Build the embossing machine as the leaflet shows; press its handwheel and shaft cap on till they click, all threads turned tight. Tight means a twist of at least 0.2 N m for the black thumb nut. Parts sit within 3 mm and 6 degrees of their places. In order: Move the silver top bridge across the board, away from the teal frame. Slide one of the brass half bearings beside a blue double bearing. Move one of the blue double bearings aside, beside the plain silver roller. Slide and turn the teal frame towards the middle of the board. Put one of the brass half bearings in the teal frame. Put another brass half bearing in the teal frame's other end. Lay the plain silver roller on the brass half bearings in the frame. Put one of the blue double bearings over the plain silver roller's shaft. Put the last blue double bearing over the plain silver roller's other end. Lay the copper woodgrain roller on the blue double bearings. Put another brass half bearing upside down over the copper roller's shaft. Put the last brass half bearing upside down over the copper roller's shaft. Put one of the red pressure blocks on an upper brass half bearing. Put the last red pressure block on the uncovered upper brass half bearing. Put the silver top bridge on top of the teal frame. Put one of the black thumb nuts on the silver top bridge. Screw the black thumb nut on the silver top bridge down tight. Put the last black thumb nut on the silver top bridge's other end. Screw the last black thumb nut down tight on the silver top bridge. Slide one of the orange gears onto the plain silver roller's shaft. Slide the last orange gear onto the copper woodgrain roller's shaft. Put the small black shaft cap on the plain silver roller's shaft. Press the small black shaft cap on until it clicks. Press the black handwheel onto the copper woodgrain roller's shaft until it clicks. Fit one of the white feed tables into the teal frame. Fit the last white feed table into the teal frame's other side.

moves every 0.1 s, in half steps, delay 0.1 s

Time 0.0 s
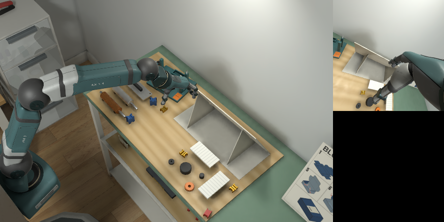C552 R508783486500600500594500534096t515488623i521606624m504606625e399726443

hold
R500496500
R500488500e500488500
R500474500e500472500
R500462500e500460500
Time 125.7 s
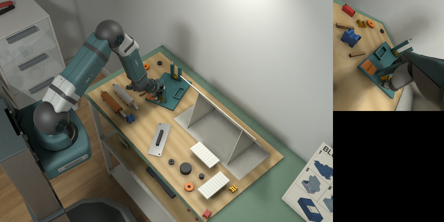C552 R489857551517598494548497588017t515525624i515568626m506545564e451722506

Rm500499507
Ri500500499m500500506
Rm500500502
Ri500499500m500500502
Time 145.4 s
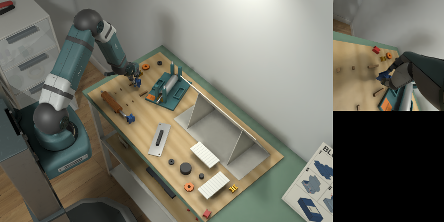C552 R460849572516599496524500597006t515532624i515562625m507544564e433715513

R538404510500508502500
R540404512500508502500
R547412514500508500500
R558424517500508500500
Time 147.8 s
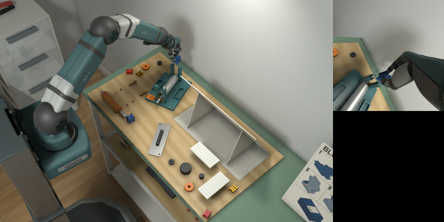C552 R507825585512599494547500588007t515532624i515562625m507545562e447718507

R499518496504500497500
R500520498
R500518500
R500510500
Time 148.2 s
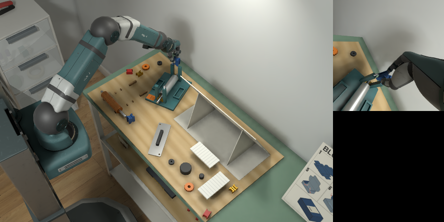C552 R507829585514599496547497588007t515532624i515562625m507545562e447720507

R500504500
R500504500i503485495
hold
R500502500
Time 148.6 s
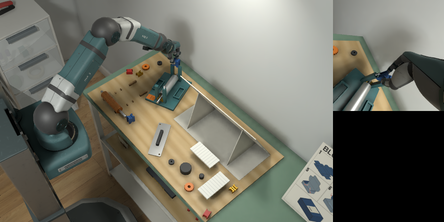C552 R507830585514599496547497588007t515532624i515562625m507545562e448721508

R499500496
hold
R500500500
R500502502
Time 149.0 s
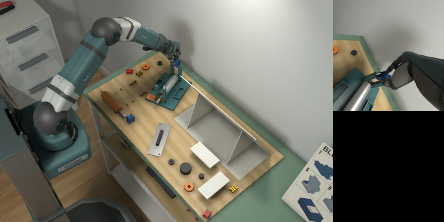C552 R507831584514599496547497588007t515532624i516562625m507545562e448721507

R501502504
R500504502
R500506500
R500506498
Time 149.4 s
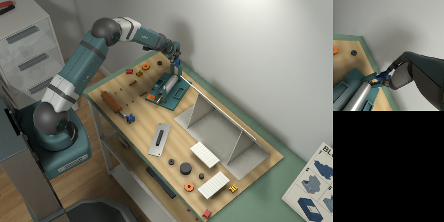C552 R507831585514599496547497588007t515531624i516562625m507545562e448721508

hold
hold
hold
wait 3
R502500500500502502500
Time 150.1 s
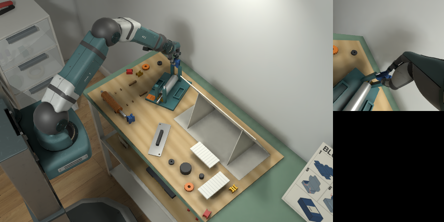C552 R507831584514599496547496588007t515531624i516562625m507545562e448721508

R504494499501506504500t503514496
hold
R502498500
R500502502
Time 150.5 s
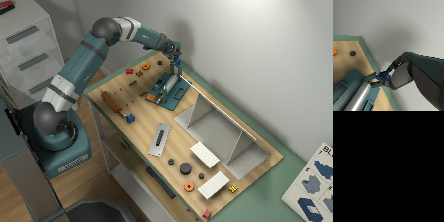C552 R507830584512599496549497587007t516531624i516562625m507545562e448721507

hold
R500502498
R499500494
hold
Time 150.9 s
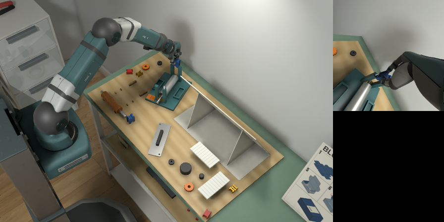C552 R507831584512599496549497587007t516531624i516562625m507545562e448721508

R500502500
R500502502
R501502504
R500502502
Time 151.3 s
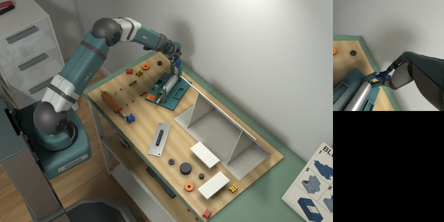C552 R507831584512599496549497587007t516531624i517562625m507545562e448721508

R500504498
hold
hold
hold
hold
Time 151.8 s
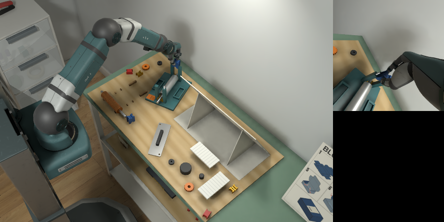C552 R507832584512599496549497587007t516531624i517562625m507545562e448722508

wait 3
R500514500
R500530500
R500544500
R500552500
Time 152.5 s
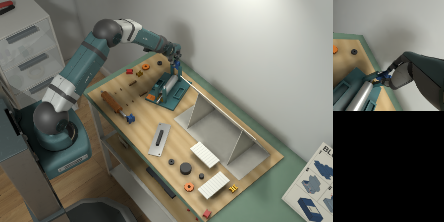C552 R507834584512599496549497587007t516531624i517562625m507545562e449723508

R502552498
R502548500
R500536500
R500526498
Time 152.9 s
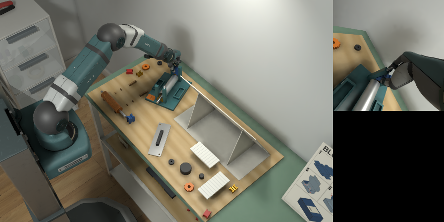C552 R507845585512599496549497587007t517531624i517562625m507545562e451730511

R502514498
hold
hold
hold
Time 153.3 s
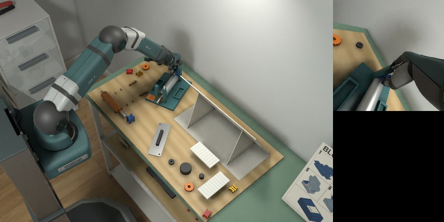C552 R507848585513599496549497587007t517531624i517562625m507545562e452733512

Rt500507498i500493498
Rt499500500i500500501
Rt500498500i500502500
Rt500496500i500504500
Rt500496500i500504499
hold
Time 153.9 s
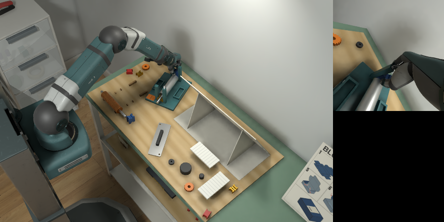C552 R508848584512599496550497587012t516528624i516565626m507545562e452733512

Rt500498500m500500501
hold
Rm500499502
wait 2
R500486500
R500474500i500501500m500500504
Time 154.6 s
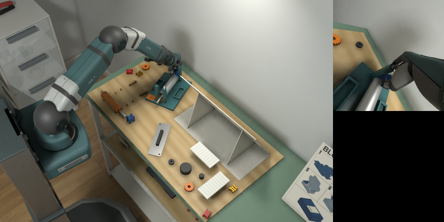C552 R507848584513599496550497587015t516526624i516568625m507544564e452733512

R500466500t499499500i499501500m500500506
R498470500m500500506
R500482500m499500505
R500492500m499500502
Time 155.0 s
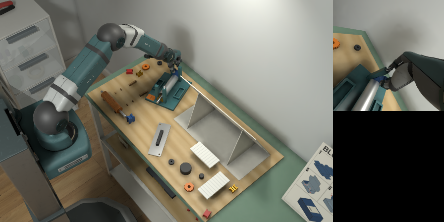C552 R507842584513599497549497587016t516525624i516568625m507544570e451729510

Rm500500502
Rm500500502
hold
R500490500e500490500
R500474500e500474500
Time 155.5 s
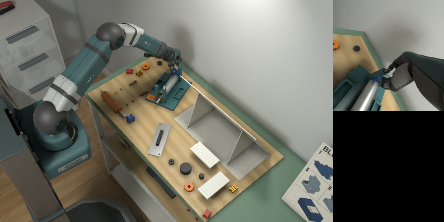C552 R507841584512599496549497587016t515525624i515569625m506543574e450728510

R500458500e500460500
R500452500e500454500
R500454500e500454500
R500464500e502464502
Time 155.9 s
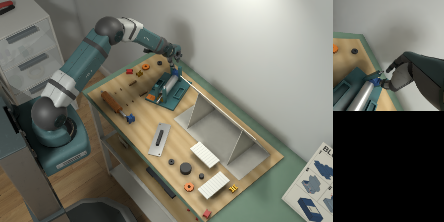C552 R507834584512599496549497587016t515525624i515569625m506543574e450721510

R500482500
hold
hold
hold
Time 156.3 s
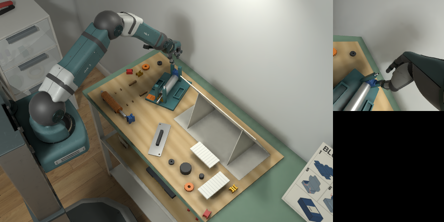C552 R507829584512599496549497587016t515525624i515569625m506543574e450716510

hold
R487486484503508506500t500493500i500507500
R475476470506514509500
R462470452508518511500
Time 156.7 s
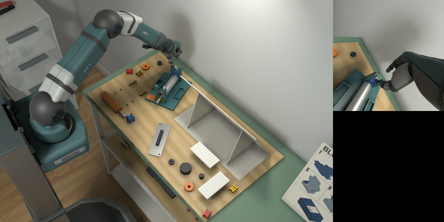C552 R506827583510599497553497585021t515522624i516572625m506543574e450714510

R451474439508520513500
R441482429508520513500
R436490421508518511500
R434498418506516511500
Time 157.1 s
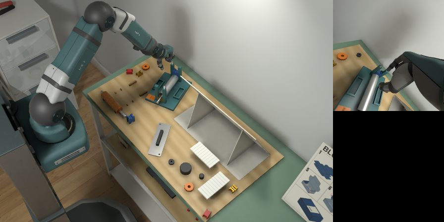C552 R494823570502600503564496577026t515518624i515576625m506543574e446702504

R433506416506514509500
R436518417504512510500
R438528421503512508500
R439542423503510508500
